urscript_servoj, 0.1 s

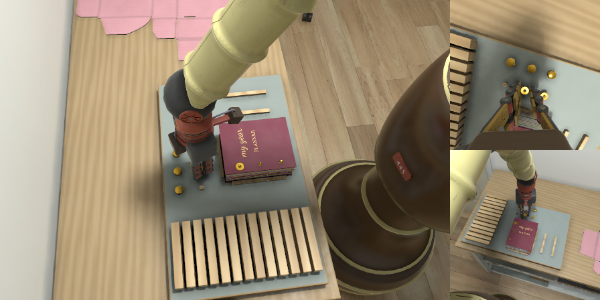R joints 14 38 30 82 0 29 -23, 620 -143 810, 0 0 -100, 15 -99 0, 16. Torso joints 279. Base. Camera 670 167 1555, -14 -40 -91, -95 30 1
servoj([0.2400, 0.6643, 0.5298, 1.4317, 0.0051, 0.5084, -0.3972])
rq_move(223)
set_torso([0.279])
set_base([0.000, 0.000, 0.0000])

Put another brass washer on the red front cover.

rq_move(235)
set_base([0.000, 0.000, 0.0001])
